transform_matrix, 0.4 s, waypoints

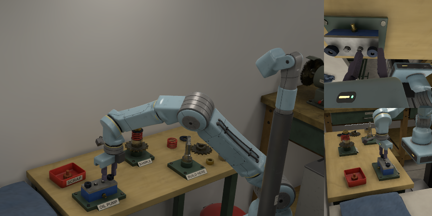R 495 362 83, 0 1 -100, 24 -97 -1, 37. Base. Camera -824 1228 1029, 71 -58 -40, -61 -79 6
matrix: 0.972 0.235 0.000 0.495 0.235 -0.972 0.010 0.362 0.003 -0.009 -1.000 0.083; gripper: 0.037
base: 0.000 0.000 0.000

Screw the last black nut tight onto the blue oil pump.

matrix: 0.703 0.711 0.006 0.504 0.711 -0.703 0.011 0.361 0.012 -0.003 -1.000 0.083
